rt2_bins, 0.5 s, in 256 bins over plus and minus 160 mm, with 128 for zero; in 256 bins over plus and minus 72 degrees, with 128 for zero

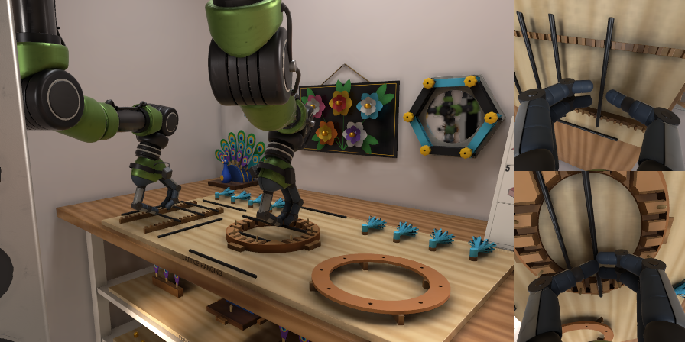R 464 28 782, 12 -1 -99, 99 0 12, 0, tips 0 -9 129, 12 5 131, -12 5 131. L 367 352 777, 27 0 -96, -96 0 -27, 16, tips 0 17 129, 12 -16 130, -12 -16 130. Base. Camera -181 -543 1048, 70 70 -17, 70 -71 -2

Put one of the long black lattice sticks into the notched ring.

0 128 128 114 128 130 128 254 128 128 128 128 128 128 128 128 128 128 128 118 128 128 128 221 128 128 128 128 128 128 128 128 128 128 128 128
